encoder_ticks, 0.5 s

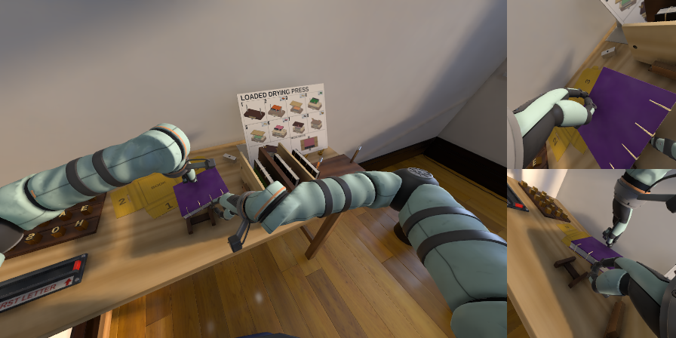R joints 79 46 -69 129 63 -82 98, 430 17 908, 4 19 -98, 84 53 14, 0, tips 27 66 80, 24 92 102, 5 34 53. L joints 79 48 -53 110 100 -125 125, 522 112 939, -17 -3 -99, -97 -20 17, 0, tips 28 -65 80, 25 -95 101, 5 -34 54. Torso joints 192. Base. Head -8 32. Camera 183 -12 1317, 72 -12 -68, -14 -99 3
2948,2574,1267,3519,2763,1116,3161,0,27,66,80,24,92,102,5,34,53,2948,2595,1441,3302,3191,629,3471,0,28,-65,80,25,-95,101,5,-34,54,192,0,0,2048,1957,2413

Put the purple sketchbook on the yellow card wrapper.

2949,2574,1268,3517,2762,1114,3163,0,28,65,80,25,105,95,5,34,53,2947,2594,1441,3306,3194,630,3469,0,28,-65,79,25,-78,106,5,-34,54,192,14,8,2088,1958,2412
